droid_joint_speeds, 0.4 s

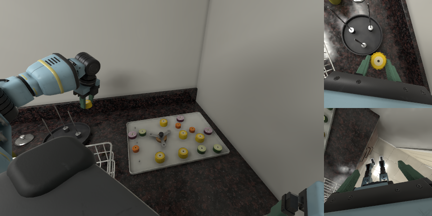R joints 166 16 -136 135 135 -45 73, 269 -111 250, 11 0 -99, 0 -100 0, 110. L joints 100 83 -90 82 70 -99 -75, 355 684 184, -10 33 -94, 95 31 1, 42. Torso joints 521. Base. Head 35 34. Camera 78 51 554, 68 47 -56, 57 -82 0

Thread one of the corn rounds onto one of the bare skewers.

[0.00, 0.00, 0.00, 0.00, 0.00, 0.00, 0.00, 0.00, 0.11, 0.20, 0.17, -0.30, -0.13, -0.22, -0.16, 0.70, 0.000, 0.000, 0.000, 0.000, 0.00, 0.00]
